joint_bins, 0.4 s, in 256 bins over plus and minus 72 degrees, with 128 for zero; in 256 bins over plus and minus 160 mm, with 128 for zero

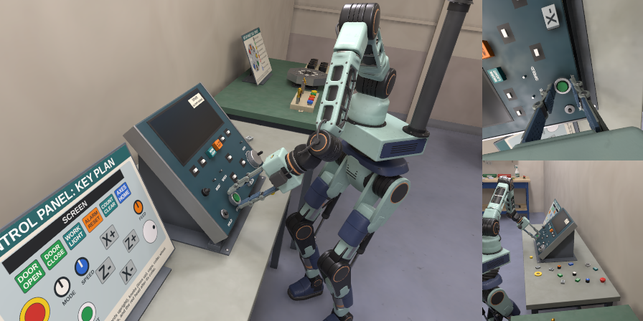R joints -28 49 11 97 -76 53 -136, 596 182 907, 54 -45 -71, -55 45 -70, 37. Torso joints 390. Base. Camera 992 962 1480, -39 -79 -47, -91 40 9

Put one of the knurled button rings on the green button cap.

127 127 127 129 128 128 136 52 128 128 128 128
